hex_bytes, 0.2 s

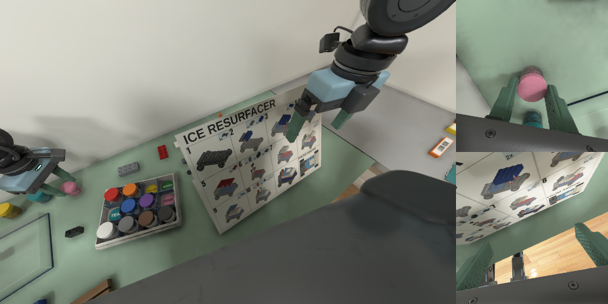R 189 233 236, 0 100 0, 95 0 33, 110. L -493 429 193, -2 100 0, 3 0 -100, 37. Base. Camera 476, 0 80 60, 100 0 0

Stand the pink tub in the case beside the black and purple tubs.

8008008008008008000007FE801768800800800B60800800800
